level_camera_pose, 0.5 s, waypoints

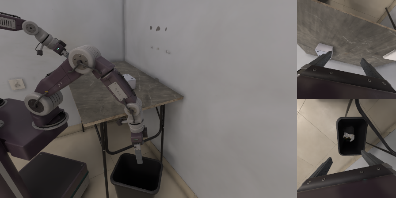R -4 585 520, 15 99 0, 1 0 100, 110. L -433 265 914, 56 72 42, -60 0 80, 110. Camera 1184, 3 48 88, 100 -6 0
R499646380515599500501500600110 L392566479556572542440500580110

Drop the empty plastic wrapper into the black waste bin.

R497640378514599499501501600110
